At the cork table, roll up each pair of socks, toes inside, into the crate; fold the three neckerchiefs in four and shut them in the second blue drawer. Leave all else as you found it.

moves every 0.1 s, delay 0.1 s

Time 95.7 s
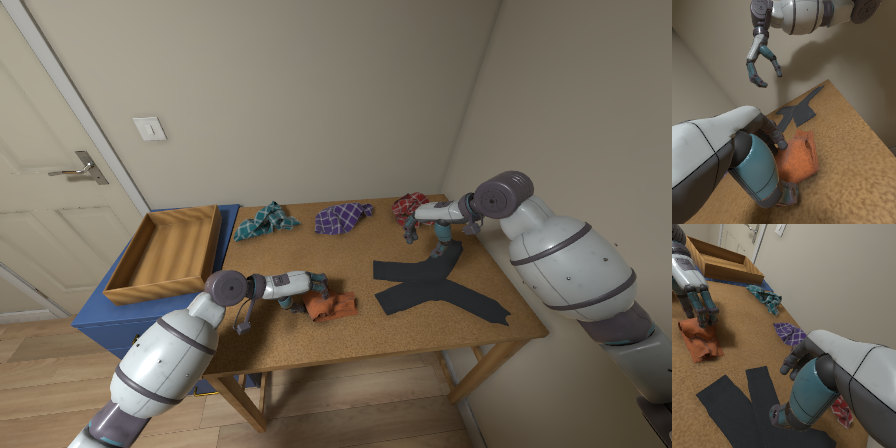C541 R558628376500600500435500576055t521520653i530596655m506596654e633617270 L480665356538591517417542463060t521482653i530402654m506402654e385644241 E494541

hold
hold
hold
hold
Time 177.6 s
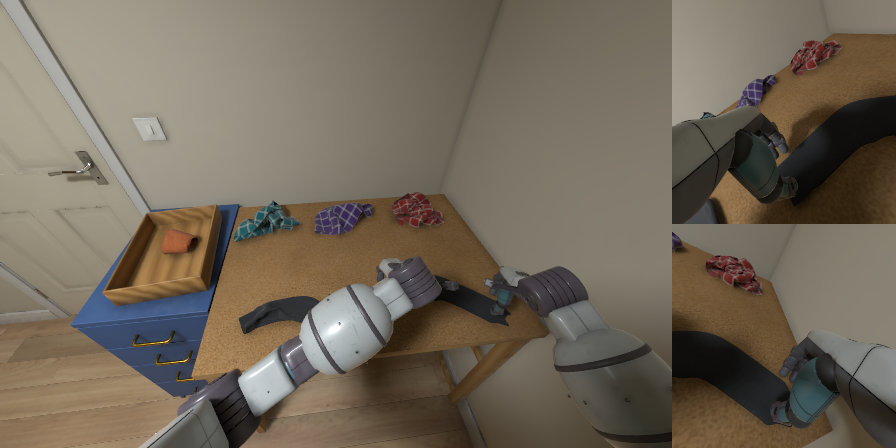C541 R614664353501600502548498588045t521525653i530591655m506591654e628634219 L539663362500600501515501401043t521474653i530410654m505410654e444643283 E494541

R500500500500500500500
hold
R500501500t500501500i500499500m500499500 L501501500t500499500i500501500m500501500
R500506500t501503500i500498500 L502505500t500498500
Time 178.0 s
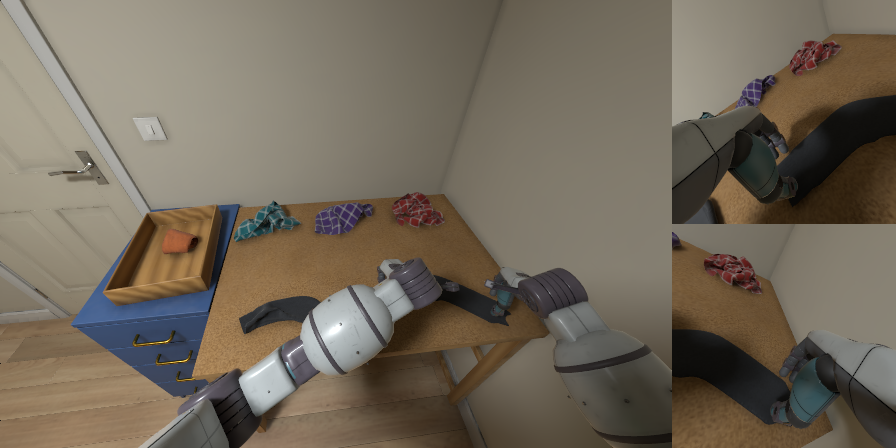C541 R614664353501600502548498588045t521525653i530591655m506591654e628634219 L540664362500600502515502401043t521474653i530410654m505410654e444643283 E494541

R500511500t500501500 L503510499t500494499i500504500m500502500
R500515500t500502500 L502514498500499500500t500498500i500502500
R500513501t500505499i500496499m500498500 L502513498t500496500i500503500
R500509500t500501500i500499500m500500501 L502508498t500501500i500499500
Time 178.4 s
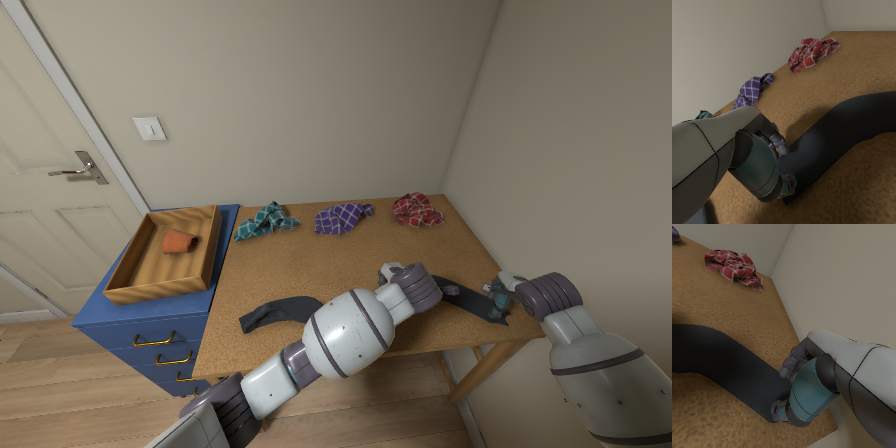C541 R614669353501600502548498588042t521527653i530589655m506590654e627635218 L541668362500600502516502401037t522470653i530413654m506412654e445643282 E494541

Rm500499500 Lt500501500i500499500
Li500499500
R500500500499500501500i500501500
Rt500499500
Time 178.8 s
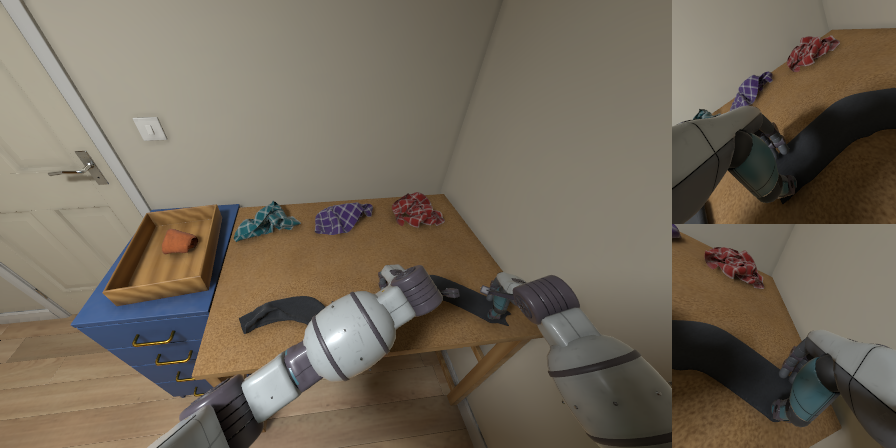C541 R614670353501600502548498588040t521528653i530588655m506589654e626635218 L541669361500600502516502401038t521471653i530413654m506412654e445644281 E494541

R501499501500500500500
L500501500
R500501500 L500502500
R500503500 L500503500
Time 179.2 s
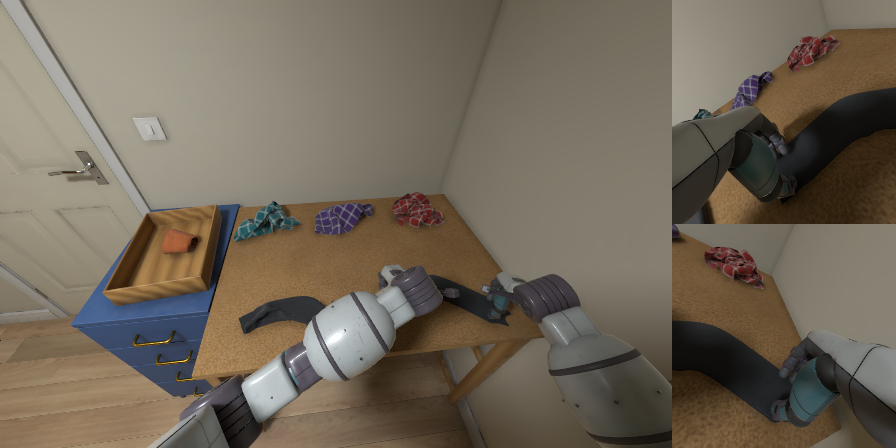C541 R614670354501600502548498588041t521527653i530589654m506589654e627635218 L541669361500600502516502401038t521471653i530413654m506412654e445644281 E494541

R500504500 L500503500
R500504500 L500504500
R500504500 L500504500
R500504500 L500505500
